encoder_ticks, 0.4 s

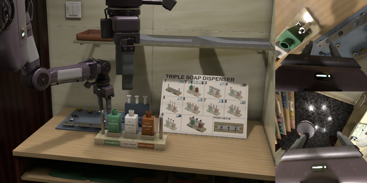R joints 0 135 -5 104 -71 42 109, 390 -470 536, 0 0 -100, 0 -100 0, 110. L joints 8 7 42 79 -2 -86 -11, 409 526 130, 5 5 -100, -49 87 2, 57. Torso joints 927. Base. Camera 306 -1223 721, 14 95 -28, 99 -15 1
2047,3580,1986,3233,1237,2523,3289,110,2140,2131,2523,2952,2023,1068,1928,57,927,0,0,2048

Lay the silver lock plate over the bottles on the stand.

2047,3581,1986,3233,1237,2523,3289,110,2146,2174,2576,2859,1908,1111,1787,57,927,0,0,2048
